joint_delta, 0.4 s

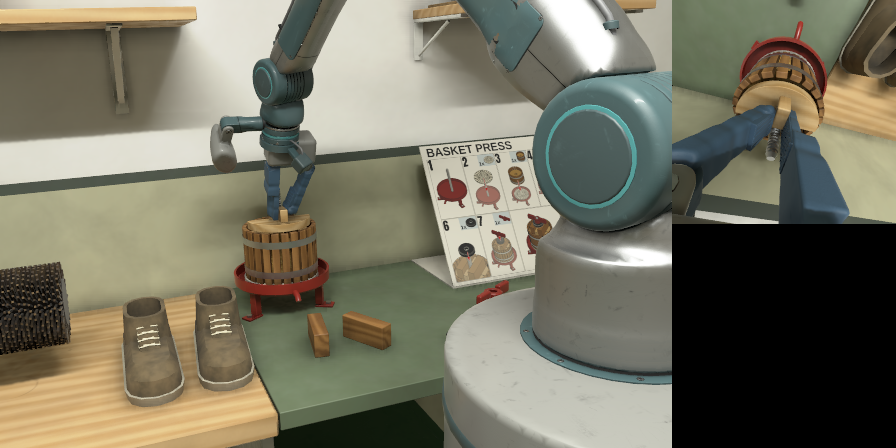R joints -17 43 89 -7 29 20, 700 191 191, 33 4 -94, -5 100 2, 13. Torso joints 333. Base. Camera -412 389 470, 93 -26 -26, -28 -96 -4

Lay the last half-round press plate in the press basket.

R501510503498488502487 B500500500
